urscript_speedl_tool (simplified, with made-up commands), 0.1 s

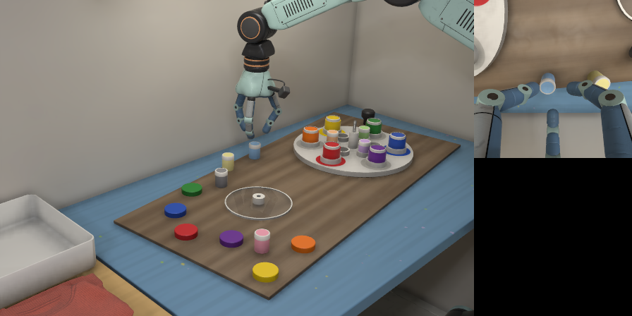R 49 539 1380, -1 100 0, -97 -1 -25, 43, tips 0 -29 146, 25 15 147, -26 15 146. Base. Camera 628, 1 41 91, 100 -1 0

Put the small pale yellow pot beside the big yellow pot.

speedl(in_tool([0.000, 0.000, 0.000, 0.00, 0.00, 0.00]), a=5)
rq_move(179)
set_thumb([0.000, 0.000, 0.000])
set_index([0.000, 0.000, 0.000])
set_middle([0.000, 0.000, 0.000])
set_base([0.020, 0.135, 0.01])
